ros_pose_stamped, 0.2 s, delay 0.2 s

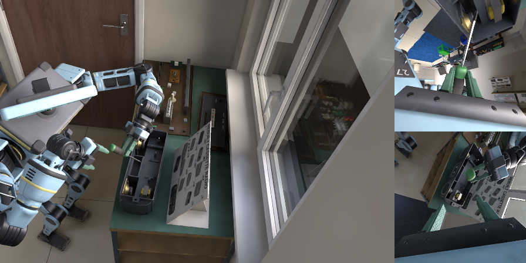R 431 -101 352, 25 53 -81, 36 73 59, 73. L 462 41 252, -15 -78 -61, 86 -41 31, 25. Base. Camera 943 -758 1461, -15 65 -75, 92 36 13
right_pose: {position: {x: 0.4310, y: -0.1013, z: 0.3525}, orientation: {x: 0.215, y: 0.926, z: 0.302, w: 0.067}}
right_gripper: {position: 0.0730}
left_pose: {position: {x: 0.4617, y: 0.0412, z: 0.2518}, orientation: {x: 0.792, y: 0.422, z: -0.278, w: 0.342}}
left_gripper: {position: 0.0254}
base: {forward: 0.0000, left: 0.0000, turn_left: 0.000}

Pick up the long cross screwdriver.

right_pose: {position: {x: 0.4348, y: -0.0767, z: 0.3658}, orientation: {x: 0.098, y: 0.950, z: 0.270, w: 0.124}}
right_gripper: {position: 0.0700}
left_pose: {position: {x: 0.4801, y: -0.0061, z: 0.2668}, orientation: {x: 0.720, y: 0.501, z: -0.330, w: 0.349}}
left_gripper: {position: 0.0155}
base: {forward: -0.0001, left: 0.0002, turn_left: 0.000}
